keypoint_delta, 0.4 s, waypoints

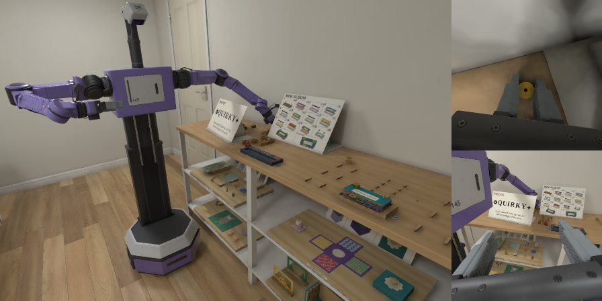R -479 178 1071, 72 7 69, 68 -23 -69, 94. L 342 486 1683, 57 82 8, 13 0 -99, 24. Base. Camera 505, -2 35 94, 100 5 0

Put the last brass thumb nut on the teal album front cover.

R500500500 L486461500497500523504501476 B500500500
